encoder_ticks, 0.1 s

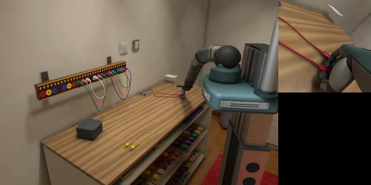R joints 82 94 46 2 13, 180 -705 796, 14 -2 -99, -4 -100 1, 3, tips 18 33 105, 19 59 107, 6 43 72. Torso joints 820. Base. Camera 343 984 1506, 12 -92 -37, -99 -13 0
2982,3116,2570,2070,2195,3,18,33,105,19,59,107,6,43,72,820,0,0,2048

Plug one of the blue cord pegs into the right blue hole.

2982,3116,2570,2070,2195,0,19,42,101,20,50,103,6,43,69,820,0,0,2048
